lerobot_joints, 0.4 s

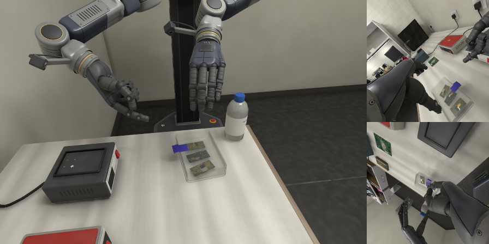R joints -3 87 108 45 -48 -97 56, 679 -184 188, 27 96 5, 18 1 -98, 0, tips 33 78 95, 28 110 122, 5 40 64, -10 37 59, -22 38 55. L joints 4 92 -106 62 44 -43 73, 696 -58 163, 33 -8 -94, -91 22 -34, 96, tips 15 13 123, 21 -106 124, 4 -106 126, -13 -107 122, -27 -102 103. Torso joints 486. Camera 1113 -129 410, -80 6 -59, 10 99 -3
{"right_j1.pos": -2.9, "right_j2.pos": 87.1, "right_j3.pos": 107.7, "right_j4.pos": 44.5, "right_j5.pos": -47.6, "right_j6.pos": -96.5, "right_j7.pos": 56.2, "right_grip.pos": 0, "right_thumb_x.pos": 33.0, "right_thumb_y.pos": 78.2, "right_thumb_z.pos": 94.5, "right_index_x.pos": 28.4, "right_index_y.pos": 110.2, "right_index_z.pos": 121.7, "right_middle_x.pos": 5.2, "right_middle_y.pos": 40.5, "right_middle_z.pos": 63.8, "right_ring_x.pos": -9.7, "right_ring_y.pos": 37.5, "right_ring_z.pos": 58.6, "right_little_x.pos": -22.1, "right_little_y.pos": 37.5, "right_little_z.pos": 54.7, "left_j1.pos": 4.2, "left_j2.pos": 92.2, "left_j3.pos": -106.4, "left_j4.pos": 61.8, "left_j5.pos": 44.1, "left_j6.pos": -43.3, "left_j7.pos": 73.5, "left_grip.pos": 100, "left_thumb_x.pos": 15.2, "left_thumb_y.pos": 12.6, "left_thumb_z.pos": 122.9, "left_index_x.pos": 21.2, "left_index_y.pos": -105.7, "left_index_z.pos": 123.9, "left_middle_x.pos": 4.0, "left_middle_y.pos": -106.2, "left_middle_z.pos": 125.6, "left_ring_x.pos": -12.7, "left_ring_y.pos": -107.0, "left_ring_z.pos": 121.8, "left_little_x.pos": -27.2, "left_little_y.pos": -102.0, "left_little_z.pos": 103.5, "t1.pos": 485.6}

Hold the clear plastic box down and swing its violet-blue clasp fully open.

{"right_j1.pos": -3.4, "right_j2.pos": 87.3, "right_j3.pos": 107.7, "right_j4.pos": 45.3, "right_j5.pos": -47.6, "right_j6.pos": -96.8, "right_j7.pos": 56.0, "right_grip.pos": 0, "right_thumb_x.pos": 33.1, "right_thumb_y.pos": 78.3, "right_thumb_z.pos": 94.3, "right_index_x.pos": 28.3, "right_index_y.pos": 110.2, "right_index_z.pos": 121.7, "right_middle_x.pos": 5.2, "right_middle_y.pos": 40.1, "right_middle_z.pos": 64.4, "right_ring_x.pos": -10.0, "right_ring_y.pos": 38.1, "right_ring_z.pos": 58.4, "right_little_x.pos": -21.9, "right_little_y.pos": 37.2, "right_little_z.pos": 55.0, "left_j1.pos": 4.4, "left_j2.pos": 92.2, "left_j3.pos": -106.4, "left_j4.pos": 62.2, "left_j5.pos": 43.9, "left_j6.pos": -43.4, "left_j7.pos": 73.7, "left_grip.pos": 100, "left_thumb_x.pos": 15.1, "left_thumb_y.pos": 12.4, "left_thumb_z.pos": 122.9, "left_index_x.pos": 21.1, "left_index_y.pos": -106.1, "left_index_z.pos": 124.8, "left_middle_x.pos": 4.1, "left_middle_y.pos": -106.4, "left_middle_z.pos": 125.6, "left_ring_x.pos": -12.6, "left_ring_y.pos": -107.2, "left_ring_z.pos": 121.7, "left_little_x.pos": -28.2, "left_little_y.pos": -104.6, "left_little_z.pos": 101.7, "t1.pos": 485.6}
